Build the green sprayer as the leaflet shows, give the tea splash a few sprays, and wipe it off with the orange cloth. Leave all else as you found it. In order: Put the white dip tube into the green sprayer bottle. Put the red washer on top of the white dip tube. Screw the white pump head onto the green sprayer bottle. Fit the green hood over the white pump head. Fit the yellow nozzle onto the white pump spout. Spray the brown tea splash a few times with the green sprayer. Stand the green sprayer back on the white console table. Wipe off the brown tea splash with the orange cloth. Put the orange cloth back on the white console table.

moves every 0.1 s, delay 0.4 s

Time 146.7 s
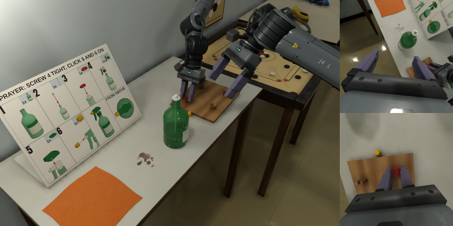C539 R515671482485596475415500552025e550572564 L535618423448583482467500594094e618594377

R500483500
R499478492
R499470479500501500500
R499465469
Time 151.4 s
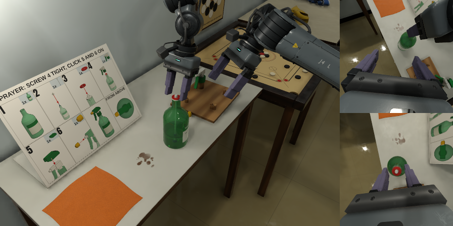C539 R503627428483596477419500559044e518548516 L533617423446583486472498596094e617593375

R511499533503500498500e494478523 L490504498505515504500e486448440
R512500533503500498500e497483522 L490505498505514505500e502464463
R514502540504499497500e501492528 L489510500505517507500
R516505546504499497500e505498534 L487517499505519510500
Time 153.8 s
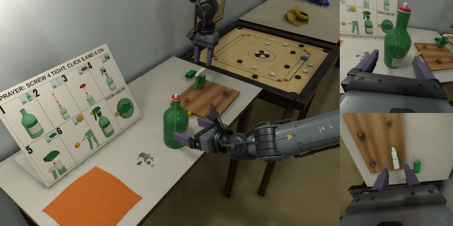C539 R532645509500600500417500556044e535541575 L512654418438534571575500566094e608577348

R500518499 L482510519
R500517500 L484509519
R500510501 L490505512
R501503500 L497502504
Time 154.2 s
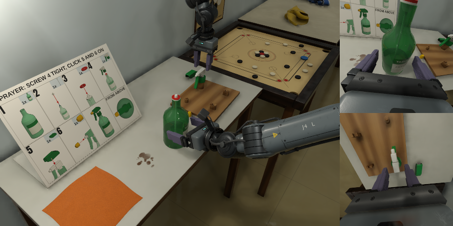C539 R532653509500600500417500556044e535545573 L505659426438534570575500566094e601581356

hold
hold
R499500500500501500495 L500500500500500500495
hold
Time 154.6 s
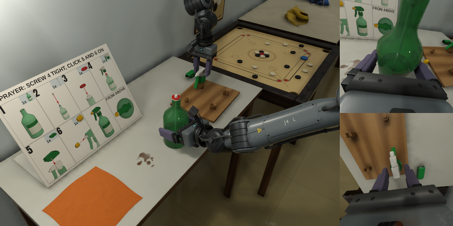C539 R532657509500600500417500556044e535547572 L500662432437534570575500567094e596584362

hold
hold
hold
R500500500500500500495 L500500500500500500495
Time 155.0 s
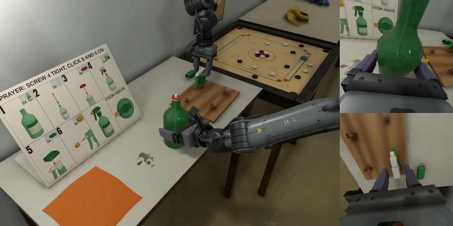C539 R532658509500600500418500557044e535547572 L501662431437534570575500567094e596584362

hold
R500500500500500500495 L500500500500500500495
hold
R500500500500500500495 L500500500500500500495
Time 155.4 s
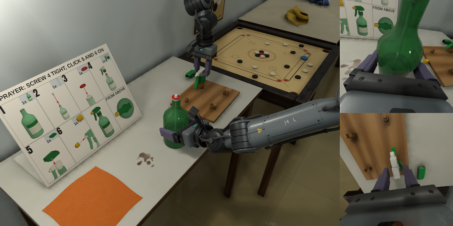C539 R532658509500600500418500557034e535547572 L501662431437534570575500567086e596584362

hold
R500500500500500500495 L500500500500500500505
hold
R500500500500500500495
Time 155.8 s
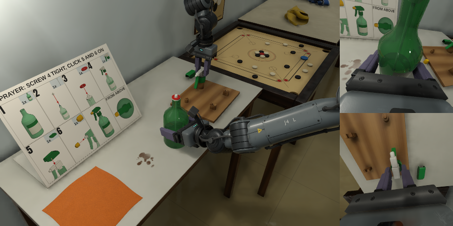C539 R532658509500600500418500557024e535547572 L501662431437534570575500567083e596584362

L500500500500500500505
R500500500500500500495
hold
hold
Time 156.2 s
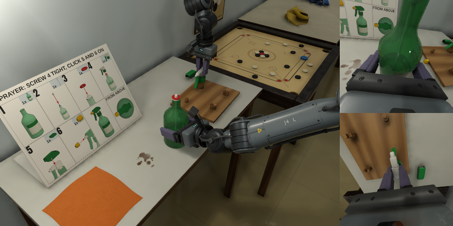C539 R532658509500600500418500557017e535547572 L500662431437534570575500567082e596584362

R500498500
R500488500
R500477500
R501472500
R499472498500498500500
R489476484500490500500
R478479469500481500500
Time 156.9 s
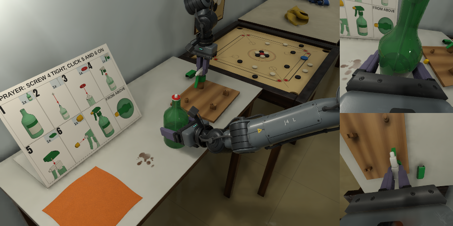C539 R532654509500600500418500557016e535545573 L500662431437534570575500566082e596584362

R473480461500477500500
R474481461501477500500
R476481461501477500500
R476481460500477500500e476483460
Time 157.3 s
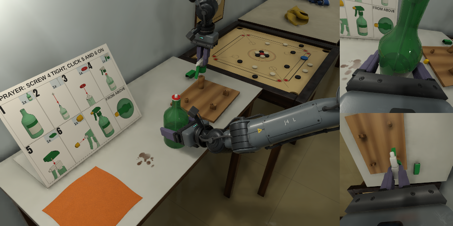C539 R529643505500600499412500548016e530541569 L501662431437534570575500567082e596584362

R477481460500477500500e477476458
R477481459500478500500e482480459
R479481458500478500500e485479458
R480482459500477500500e487474456
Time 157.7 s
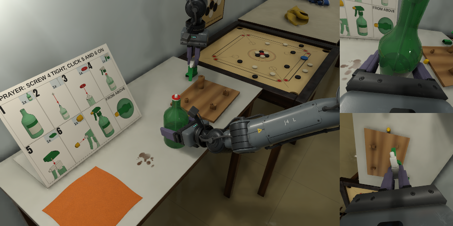C539 R518634487500600500401500514016e519536552 L501662431437534570575500566082e596584362

R479482458500477500500
R480482458499477500500
R482483457499478500500
R483483457500478500500
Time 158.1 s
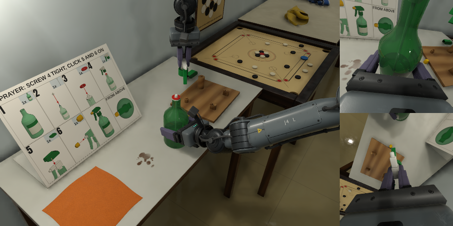C539 R508626469500600500402500479016e512526533 L500662431437534570575500566082e596584362

R484483455500477501500e504477450
R485484459500479501500e507477453
R490490475500487501500
R497497492
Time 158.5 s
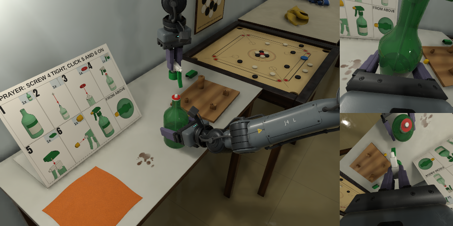C539 R500618450501600500415500447016e511520514 L500662431437534570575500567082e596584362

hold
hold
R508504493500500499490
R517508485
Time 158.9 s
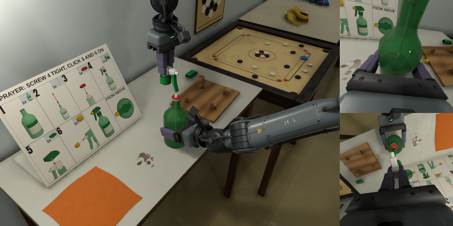C539 R495613436500600500431500428016e514514500 L500662431437534570575500566082e596584362

R521510481
R518510483
R511512490
R504512496
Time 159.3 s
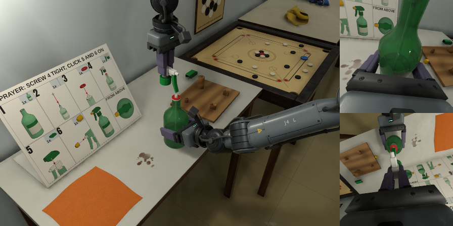C539 R496613435500600500431500428016e514514500 L500662431437534570575500567082e596584362

R501508499
hold
hold
hold
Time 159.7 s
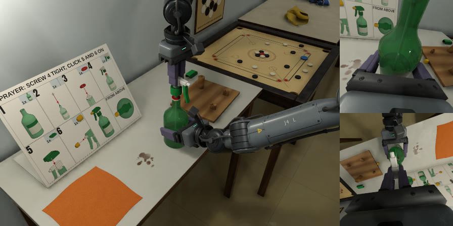C539 R503618428500600500431500428016e516518493 L500662431437534570575500567082e596584362

hold
R499500500
R499504500
R500510500
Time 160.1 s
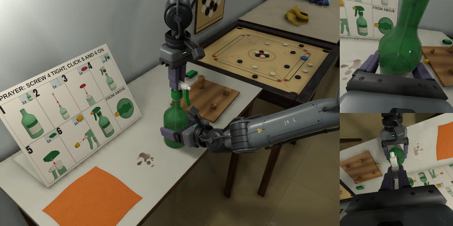C539 R504620428500600500431500428016e516519493 L500662431437534570575500567082e596584362

R500512500
R500512500500504500500
R500507500499522500500
R500502499499541501500
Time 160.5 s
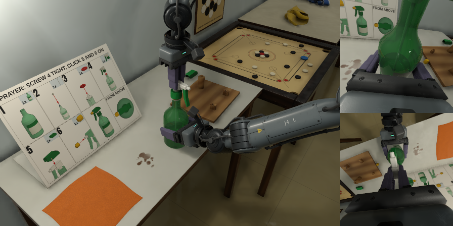C539 R503621428500600500431500428016e516520493 L500662431437534570575500567082e596584362

R500501499500550500500
R499501499499552500500 L500499500500500500505
R499501500499552500500
R499501500499552500500e500508503
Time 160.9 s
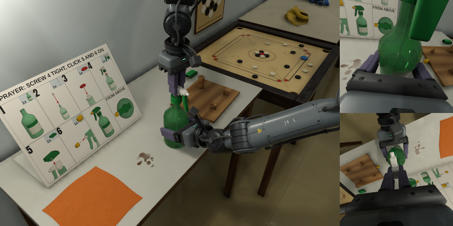C539 R503625428500600500416500445016e517525493 L501662431438534570575500566082e596584362

R500501500500552500500
R500500499500552500500e501502500
R500500500499552500500e499500501
R499500500499552500500e499499502
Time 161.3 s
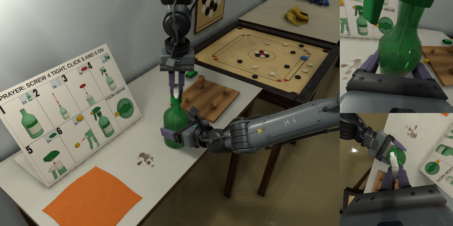C539 R503625428500600500401500511016e517530494 L501662431438534570575500566082e596584362

R499500500499552500500e499502501
R499500499500552501500e500500500
R499500499500552501500e500499501
R499500499499552501500e499500501
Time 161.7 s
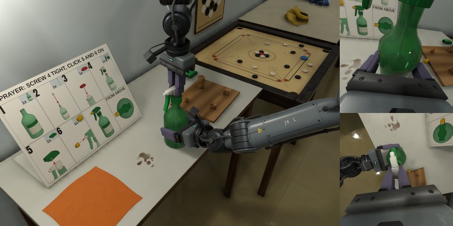C539 R503625428501600500446500584016e517531495 L501662431438534570575500566081e596583362

R499500500499552501500e499500502 L500500501
R499500500499552501500e499501502
R499500500499552501500e499500502
R499500499499549501500e499500502
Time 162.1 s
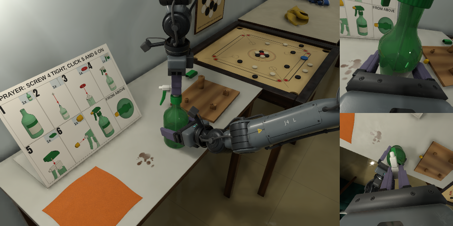C539 R503625428501600500522499598016e517531494 L501662431437534570575500566081e596584362

R499499499499530501500
R499499499499510501500
hold
hold
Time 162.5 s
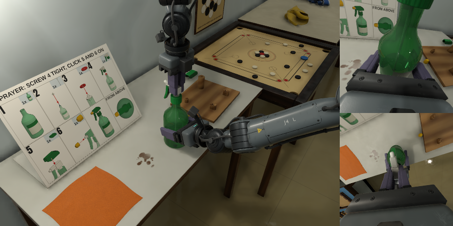C539 R503626428501600500579499561016e518531494 L501662431437534570575500566081e596584362

hold
hold
hold
hold
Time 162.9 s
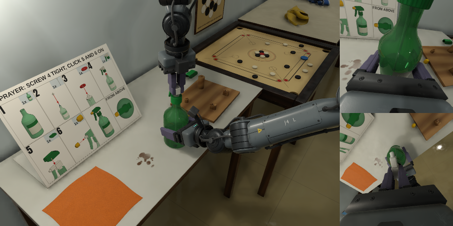C539 R503626428501600500592499538016e517531495 L501662431437534570575501566081e596584362

hold
R499499499499500501534
hold
hold
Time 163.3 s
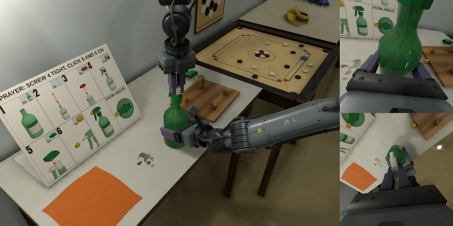C539 R503626428501600500592499538016e517531495 L501662431437534570575501567081e596584362

hold
R500500500
hold
R501500501500498500500
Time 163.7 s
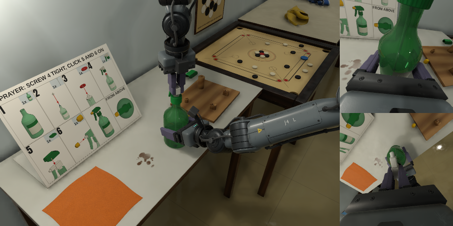C539 R503626428501600500592499538016e518531495 L501662431437534570575500567081e596584362

R500495501500481500500
R500489500500460500500
R500486500500450500500
R500486500500449500500e497476497
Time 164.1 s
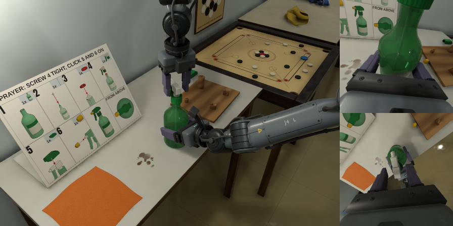C539 R503625428500600499592500538050e517531495 L501662431437534570575500566081e596584362

R500491500500449500500
R500497500500449500500
R500500500500449500500
R500500499500448501500
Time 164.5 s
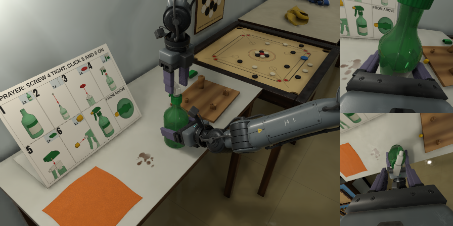C539 R503621428500600499563500578050e516526495 L501662431437534570575500566081e596584362

R500500499500448501500
R499500500500449500500e502481492
R499500501500449500500
R500500500500448500500
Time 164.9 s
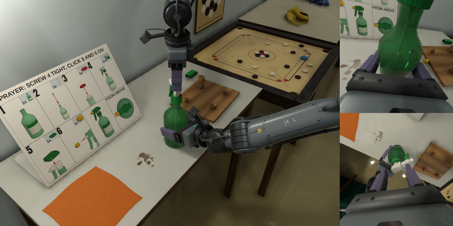C539 R503619428501600500490500600050e516518493 L501662431437534570575500566081e596584362

R500505500500449500500e502498496
R500510500500449500500e501508498
R500513500500449500500e500513499
R500513500500451500500e499514499
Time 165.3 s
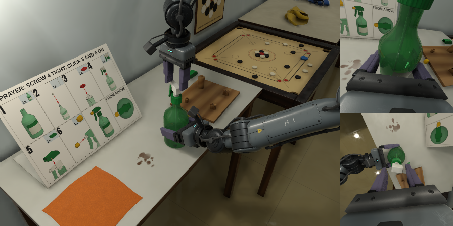C539 R503619428500600500416500555050e518509489 L501662431437534570575500566081e596584362

R500510500500468500500e501510500
Re500505500
R500500500500498500500
hold
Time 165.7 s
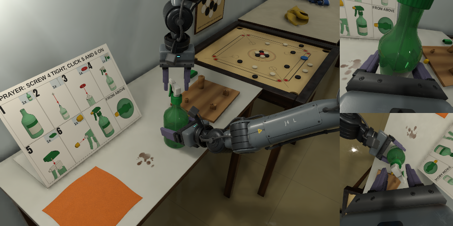C539 R503624428500600500402500481050e518513488 L501662431437534570575500566081e596584362

hold
hold
hold
hold
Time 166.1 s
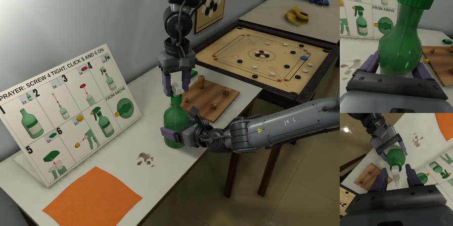C539 R503625428500600500408500462050e518514488 L501662431437534570575500566081e596584362

hold
hold
R500500500500500500460
R500500500500500500460
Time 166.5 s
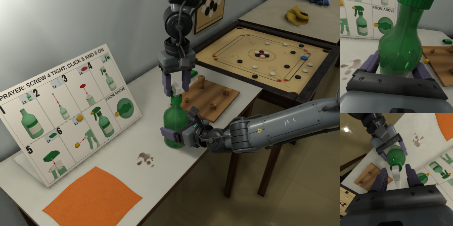C539 R503625428500600500408500462050e518514488 L501662431437534570575500566081e596584362

R500500500500500500460
hold
hold
R500500500500500500464
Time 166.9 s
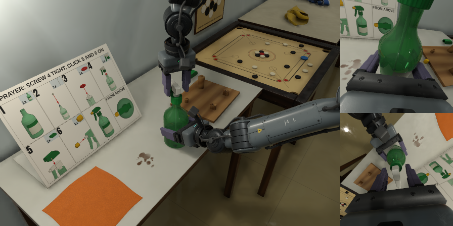C539 R503625428500600500407500462050e518514488 L501662431437534570575500566081e596584362

hold
hold
R499500499500507500500
R500500499500526500500
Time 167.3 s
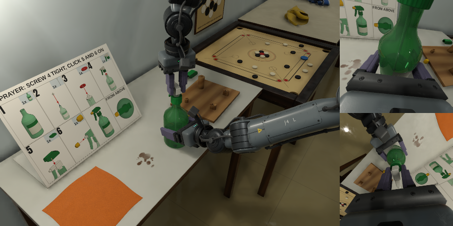C539 R503625428500600500407500462017e518514488 L501662431437534570575500567081e596584362

R500500500500544500500
R500500500499551500500
R499500500499551500500
R499500499500551500500
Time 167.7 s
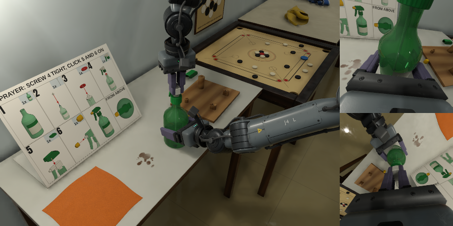C539 R503625428501600500406501466016e518515488 L501662431437534570575500567081e596584362

R500500499500551500500
R500500499499552500500
R500500500499552500500
R500500499499551500500
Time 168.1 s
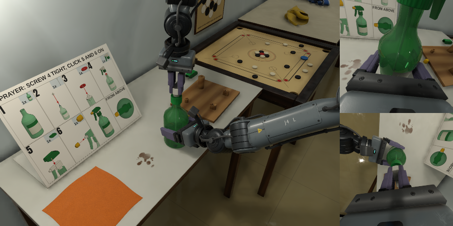C539 R503626428500600500411500545016e517523492 L501662431438534570575500566081e596584362

R500500499499551500500
R500500499499551500500e500504503
R499500499499552500500
R499500499499552500500e499500501
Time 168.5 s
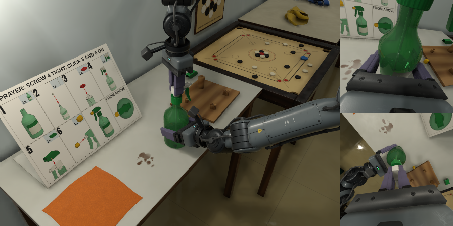C539 R503626428500600500460500592016e517528494 L501662431437534570575501566081e596584362

R500500499499551501500e498496501
R500500499499551501500e499499502
R500500499499545501500e499500502
R499500499499526500500
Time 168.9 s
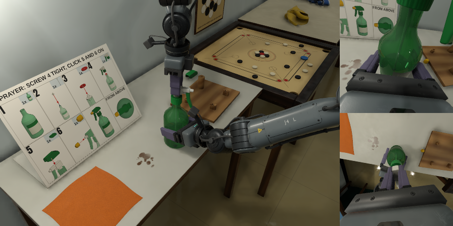C539 R503626428501600501536499593016e518532494 L501662431437534570575500566081e596583362

hold
R499500499499501501500
hold
hold
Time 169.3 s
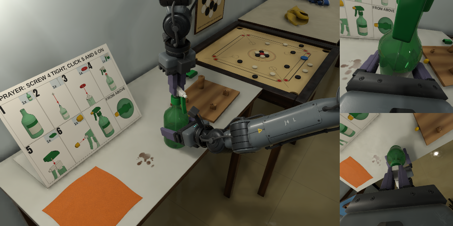C539 R503626428501600501591499540016e518531494 L501662431437534570575500567081e596584362

hold
hold
hold
hold
